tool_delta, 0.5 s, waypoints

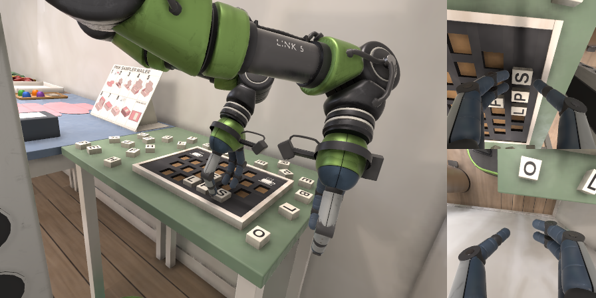R 166 219 295, 0 100 0, 43 0 90, 37, tips 0 -28 146, 12 26 146, -12 26 146. L 19 248 477, -3 100 5, -62 2 -79, 40, tips 0 29 145, 12 -28 146, -12 -28 147. Base. Camera 296, 3 32 95, 100 -9 0

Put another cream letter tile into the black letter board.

R500500500500500500501t500500500i500500500m500500500 L335426484523516553503t500501501i500499500m500499500 B500500500
